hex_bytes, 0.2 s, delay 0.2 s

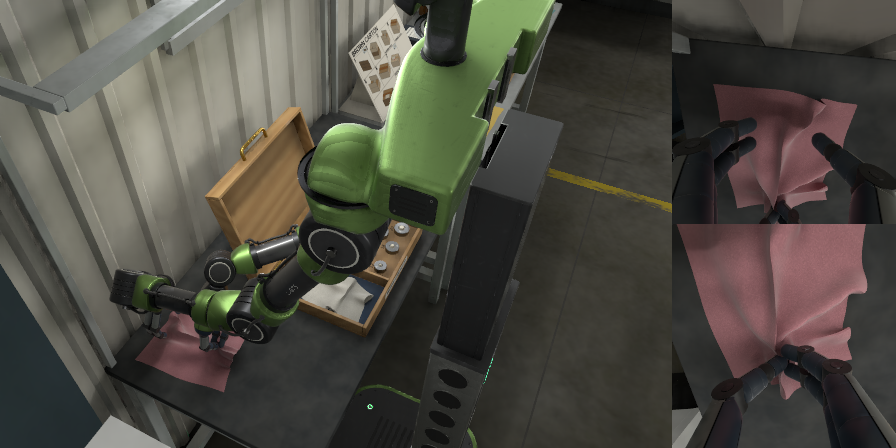R -306 1303 822, -2 100 1, 45 0 90, 0, tips 0 -5 145, 12 5 147, -12 6 147. L -433 1290 882, 0 100 0, 45 0 90, 60, tips 0 39 146, 12 -37 147, -12 -38 147. Base. Camera 1357, 0 73 69, 100 0 0

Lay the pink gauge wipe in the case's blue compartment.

7CB80876C7FB8187FEFFF80080080080080080080080080080080080080080080085F800800800800800800800800800800800800
